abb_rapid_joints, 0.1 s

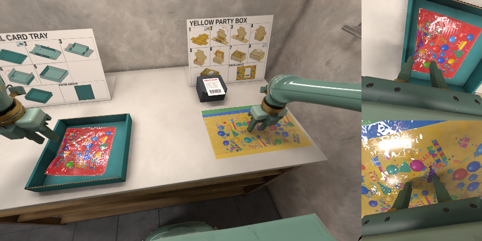R joints 90 66 -103 104 104 -84 62, 457 -364 799, -1 -1 -100, 5 -100 1, 47. L joints 82 72 -76 109 116 -106 69, 457 379 889, 1 0 -100, -3 -100 0, 36. Torso joints 267. Base. Head -8 53. Camera 169 -10 1293, 60 -8 -80, -14 -99 0
T_ROB_R: MoveAbsJ [90.3,65.7,-102.7,104.0,104.1,-83.8,62.1], vmax, fine, tool0;
T_ROB_R: g_MoveTo 46.8;
T_ROB_L: MoveAbsJ [81.6,71.6,-76.2,109.0,116.3,-105.9,68.7], vmax, fine, tool0;
T_ROB_L: g_MoveTo 35.9;
Set_torso [267.1];
Set_base [0.0,0.0,0.0];
Set_head [-7.9,52.9];

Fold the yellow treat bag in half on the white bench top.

T_ROB_R: MoveAbsJ [89.5,65.4,-102.8,103.7,103.2,-82.9,61.9], vmax, fine, tool0;
T_ROB_L: MoveAbsJ [85.7,72.3,-75.8,112.9,122.2,-111.7,74.5], vmax, fine, tool0;
Set_base [-0.1,-0.2,0.0];
Set_head [-8.0,53.0];
